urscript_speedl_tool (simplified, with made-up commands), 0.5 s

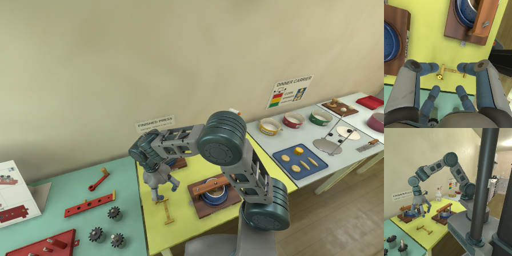R -122 658 329, 16 99 -2, -20 1 -98, 63, tips 0 -41 158, 41 0 157, 0 41 158, -41 0 157. Base. Camera 1521, 0 68 74, 100 0 0

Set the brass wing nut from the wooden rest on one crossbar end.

speedl(in_tool([-0.100, 0.029, 0.112, 0.00, 0.09, -0.13]), a=5)
rq_move(155)
set_thumb([0.000, 0.000, 0.000])
set_index([0.000, 0.000, 0.000])
set_middle([0.000, 0.000, 0.000])
set_ring([0.000, 0.000, 0.000])
set_base([0.000, 0.000, 0.000])
